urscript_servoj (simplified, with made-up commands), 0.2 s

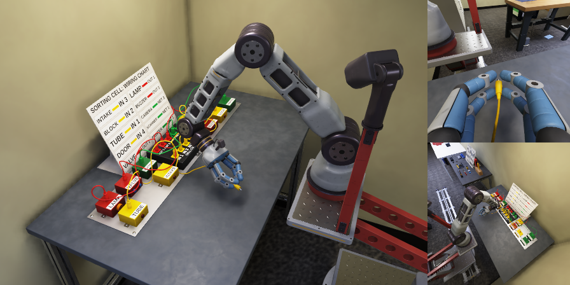R joints -12 39 113 26 83 -76, 602 178 85, -80 27 -53, 32 95 1, 4, tips 19 -10 147, 18 10 146, -18 12 147, -18 -13 147. Torso joints 345. Base. Camera 270 1028 930, 35 -72 -60, -91 -42 -2
servoj([-0.2154, 0.6809, 1.9663, 0.4590, 1.4500, -1.3289])
rq_move(246)
set_thumb([0.019, -0.010, 0.147])
set_index([0.018, 0.010, 0.146])
set_middle([-0.018, 0.012, 0.147])
set_ring([-0.018, -0.013, 0.147])
set_torso([0.345])
set_base([0.000, 0.000, 0.0000])

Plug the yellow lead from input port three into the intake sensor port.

servoj([-0.2369, 0.5587, 1.9497, 0.4133, 1.3842, -1.2667])
set_index([0.018, 0.010, 0.147])
set_middle([-0.018, 0.001, 0.143])
set_ring([-0.018, -0.002, 0.143])
